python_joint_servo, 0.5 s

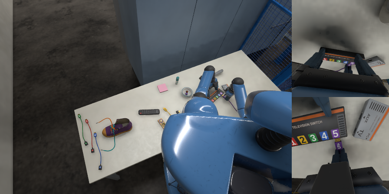R joints -20 37 57 -3 -96 -42, 605 -38 19, -3 -6 -100, 88 -48 1, 6. L joints -3 42 44 26 -99 -115, 612 91 32, -23 -42 -88, 88 -48 0, 94. Torso joints 713. Base. Camera -246 296 1250, 44 22 -87, 38 -92 -4
right.servo_j([-0.343, 0.643, 0.987, -0.047, -1.678, -0.730])
right.gripper.move(0.006)
left.servo_j([-0.055, 0.740, 0.769, 0.450, -1.725, -1.999])
left.gripper.move(0.094)
torso.move(0.713)
base.move(0.000, 0.000, 0.000)

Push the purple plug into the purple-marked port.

right.servo_j([-0.347, 0.664, 0.954, -0.037, -1.660, -0.733])
right.gripper.move(0.000)
left.servo_j([-0.063, 0.731, 0.737, 0.446, -1.689, -2.011])
torso.move(0.711)
